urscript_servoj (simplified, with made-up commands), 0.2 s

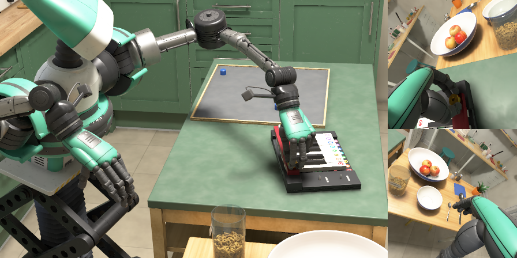R joints 61 112 -22 132 -79 69 -146, 402 -332 218, 1 0 -100, 100 1 1, 96, tips 15 -12 123, 21 106 124, 4 106 125, -13 107 122, -28 104 102. L joints 119 47 -112 87 109 -45 -12, 623 164 65, 0 0 -100, -71 70 0, 16, tips 17 -32 124, 24 -61 124, 5 -64 125, -10 -43 56, -22 -42 50. Torso joints 180. Base. Camera 1086 -1215 915, -42 78 -46, 89 45 -4
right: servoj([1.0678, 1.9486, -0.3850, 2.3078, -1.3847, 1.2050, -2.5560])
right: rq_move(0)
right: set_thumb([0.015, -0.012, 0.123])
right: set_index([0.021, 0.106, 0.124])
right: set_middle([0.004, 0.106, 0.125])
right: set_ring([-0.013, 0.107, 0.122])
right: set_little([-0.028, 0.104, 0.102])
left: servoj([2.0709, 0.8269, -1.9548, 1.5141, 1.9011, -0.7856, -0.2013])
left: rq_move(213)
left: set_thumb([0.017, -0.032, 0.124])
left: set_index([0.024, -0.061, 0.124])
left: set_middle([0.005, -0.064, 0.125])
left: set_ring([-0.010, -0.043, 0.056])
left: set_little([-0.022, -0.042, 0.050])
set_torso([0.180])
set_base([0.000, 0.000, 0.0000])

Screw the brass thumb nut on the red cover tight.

right: servoj([1.0601, 1.9425, -0.3778, 2.3060, -1.3890, 1.2089, -2.5527])
left: servoj([1.9301, 0.7756, -1.7807, 1.3085, 2.1279, -0.9895, -0.7536])
left: rq_move(251)
left: set_thumb([0.014, -0.057, 0.114])
left: set_index([0.022, -0.051, 0.121])
left: set_middle([0.005, -0.051, 0.119])
